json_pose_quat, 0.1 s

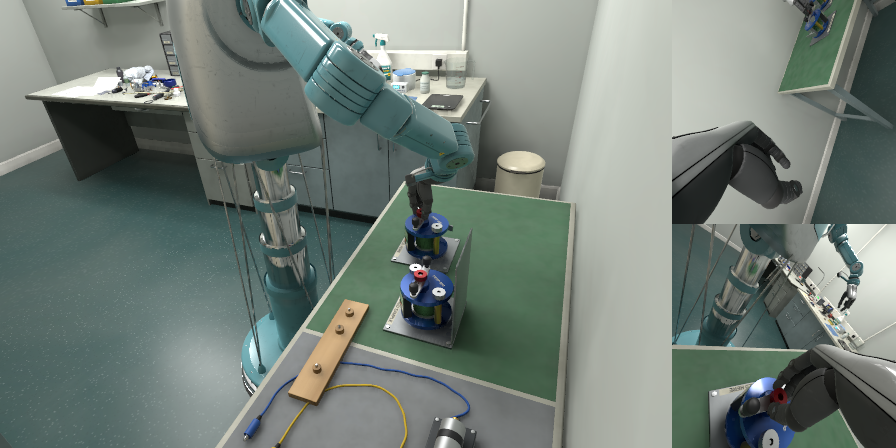R 274 -371 120, 0 0 -100, 11 99 0, 15, tips 15 32 123, 24 62 125, 6 62 125. L 459 297 211, 31 14 -94, -42 91 0, 11, tips 16 -28 124, 16 -65 125, 6 -43 74. Base. Camera -156 -1148 656, 23 81 -53, 94 -33 -9
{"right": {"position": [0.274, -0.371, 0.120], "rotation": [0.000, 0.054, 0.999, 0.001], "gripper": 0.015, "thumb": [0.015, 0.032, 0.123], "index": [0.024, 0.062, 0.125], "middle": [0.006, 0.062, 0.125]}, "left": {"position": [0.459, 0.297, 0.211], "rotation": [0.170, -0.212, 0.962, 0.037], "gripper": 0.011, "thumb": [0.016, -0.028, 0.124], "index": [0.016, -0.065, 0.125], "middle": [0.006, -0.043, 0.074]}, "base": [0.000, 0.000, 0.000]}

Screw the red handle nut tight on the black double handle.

{"right": {"position": [0.275, -0.371, 0.120], "rotation": [0.003, 0.060, 0.998, 0.000], "gripper": 0.001, "thumb": [0.017, 0.046, 0.119], "index": [0.023, 0.055, 0.123], "middle": [0.006, 0.055, 0.122]}, "left": {"position": [0.459, 0.297, 0.210], "index": [0.015, -0.065, 0.125]}}
